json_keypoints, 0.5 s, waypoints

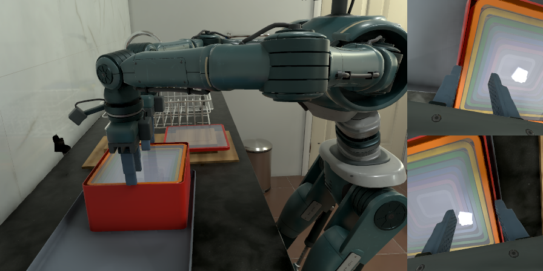R 519 95 126, 0 8 -100, -4 -100 -8, 56. L 526 273 127, 0 -11 -99, -4 -99 11, 40. Base. Camera 396 885 415, -2 -94 -33, -100 3 -3
{"right": {"points": [518.9, 85.6, 245.3, 520.8, 133.1, 128.8, 517.9, 57.7, 122.6]}, "left": {"points": [526.6, 285.8, 246.2, 524.7, 242.7, 130.2, 527.2, 302.4, 123.6]}, "base": [0.0, 0.0, 0.000]}

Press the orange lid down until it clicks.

{"right": {"points": [519.4, 102.8, 235.7, 520.7, 150.3, 119.2, 518.7, 74.8, 113.0]}, "left": {"points": [524.8, 271.1, 236.3, 523.3, 227.7, 120.5, 524.8, 287.4, 113.7]}, "base": [0.0, -0.3, 0.000]}
